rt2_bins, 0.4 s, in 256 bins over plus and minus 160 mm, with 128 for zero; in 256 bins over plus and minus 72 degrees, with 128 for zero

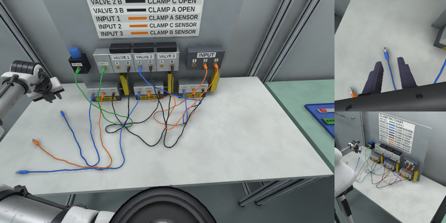R 783 468 135, 41 27 -87, 56 -83 0, 29. Base. Head -4 48. Camera 248 -5 601, 67 -5 -74, -7 -100 0

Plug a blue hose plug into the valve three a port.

0 133 147 75 128 128 130 189 128 128 128 128 128
